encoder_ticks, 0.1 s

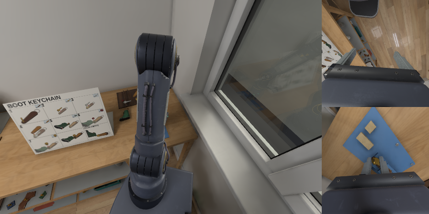R joints 89 7 6 131 -8 23 23, 92 -472 32, 0 0 -100, 99 -15 0, 22. L joints -18 10 6 66 -21 112 17, 391 213 452, 0 0 -100, 0 100 0, 110. Torso joints 511. Base. Head -77 51. Camera -12 -75 700, 14 -62 -77, -98 -22 0
3059,2128,2121,3534,1954,2309,2314,22,1848,2157,2120,2800,1811,3317,2245,110,511,0,0,2048,1168,2624

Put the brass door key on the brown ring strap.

3059,2128,2121,3533,1953,2310,2314,34,1848,2157,2120,2800,1811,3317,2245,110,511,0,0,2048,1169,2624
